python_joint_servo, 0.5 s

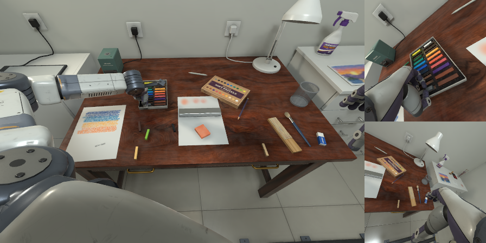R joints 111 53 -80 129 -99 94 -105, 450 -168 1080, 0 0 -100, 100 0 0, 96, tips 15 -12 123, 21 106 124, 4 106 125, -13 107 122, -28 104 102. L joints 61 74 -81 102 44 -64 81, 523 458 763, -7 -5 -100, -78 -62 8, 0, tips 17 -35 106, 19 -55 108, 7 -44 67, -10 -41 59, -21 -40 54. Torso joints 619. Base. Camera 117 36 1325, 55 30 -78, 47 -88 0
right.servo_j([1.931, 0.932, -1.395, 2.258, -1.736, 1.635, -1.837])
right.gripper.move(0.096)
right.move_thumb(0.015, -0.012, 0.123)
right.move_index(0.021, 0.106, 0.124)
right.move_middle(0.004, 0.106, 0.125)
right.move_ring(-0.013, 0.107, 0.122)
right.move_little(-0.028, 0.104, 0.102)
left.servo_j([1.059, 1.291, -1.422, 1.781, 0.771, -1.110, 1.408])
left.gripper.move(0.000)
left.move_thumb(0.017, -0.035, 0.106)
left.move_index(0.019, -0.055, 0.108)
left.move_middle(0.007, -0.044, 0.067)
left.move_ring(-0.010, -0.041, 0.059)
left.move_little(-0.021, -0.040, 0.054)
torso.move(0.619)
base.move(0.000, 0.000, 0.000)

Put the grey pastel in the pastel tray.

left.servo_j([1.072, 1.274, -1.413, 1.731, 0.870, -1.125, 1.330])
left.move_thumb(0.018, -0.038, 0.105)
left.move_index(0.020, -0.053, 0.107)
